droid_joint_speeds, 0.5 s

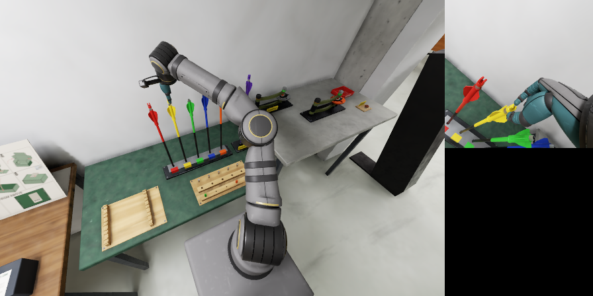R joints 34 57 95 64 -85 78 39, 619 67 449, 2 1 -100, 100 -5 2, 9, tips 13 24 105, 13 54 106, 5 37 62. Torso joints 588. Base. Camera 10 125 825, 59 -28 -76, -43 -90 0

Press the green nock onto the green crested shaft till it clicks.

[0.56, -0.15, 0.42, 0.68, 0.16, 0.12, 0.27, 0.88, 0.000, 0.000, 0.000, 0.000, 0.000, 0.000, 0.000, 0.000, 0.000, -0.001, 0.000, 0.000, 0.000]
